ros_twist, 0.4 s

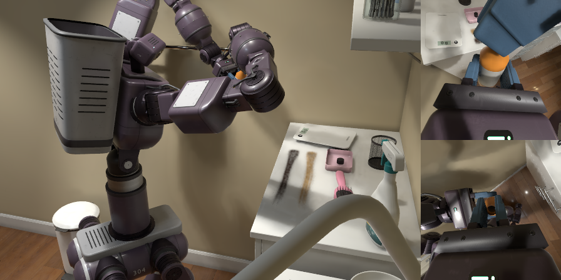R 495 -157 309, 37 46 -81, 31 -88 -36, 18. L 483 -134 248, 26 -83 -49, -95 -30 1, 40. Camera -307 -1458 741, 40 81 -43, 89 -46 -3

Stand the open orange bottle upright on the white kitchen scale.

right_twist: {linear: {x: 0.000, y: 0.000, z: 0.000}, angular: {x: 0.00, y: 0.00, z: 0.00}}
right_gripper: {position: 0.000}
left_twist: {linear: {x: 0.000, y: 0.000, z: 0.000}, angular: {x: 0.00, y: 0.00, z: 0.00}}
left_gripper: {position: 0.080}
